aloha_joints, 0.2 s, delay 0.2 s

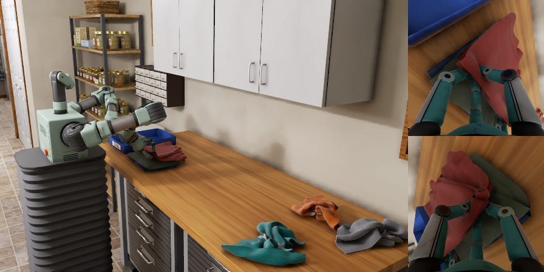R joints 110 22 -117 139 -162 102 91, 469 -89 71, 67 0 -74, -74 -1 -67, 3, tips 0 -13 145, 6 5 142, -5 6 142. L joints 107 24 -113 139 -164 106 87, 470 91 72, 67 0 -74, 74 1 67, 3, tips 0 13 145, 3 -6 141, -7 -5 142. Torso joints 391. Base. Camera -395 -1935 765, 53 80 -28, 84 -55 1
[1.864, 0.420, -1.975, 2.423, -2.868, 1.856, 1.526, 0.02, 0.000, 0.013, 0.145, 0.003, -0.006, 0.141, -0.007, -0.005, 0.142, 1.917, 0.392, -2.039, 2.423, -2.835, 1.781, 1.597, 0.02, 0.000, -0.013, 0.145, 0.006, 0.005, 0.142, -0.005, 0.006, 0.142, 0.391, 0.000, 0.000, 0.000]

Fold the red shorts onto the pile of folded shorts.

[1.894, 0.365, -2.046, 2.477, -2.870, 1.847, 1.646, 0.05, 0.000, -0.007, 0.133, -0.013, 0.007, 0.128, 0.012, 0.007, 0.128, 1.899, 0.369, -2.056, 2.480, -2.869, 1.835, 1.650, 0.05, 0.000, 0.008, 0.133, -0.012, -0.007, 0.128, 0.012, -0.007, 0.128, 0.392, 0.000, 0.000, 0.000]
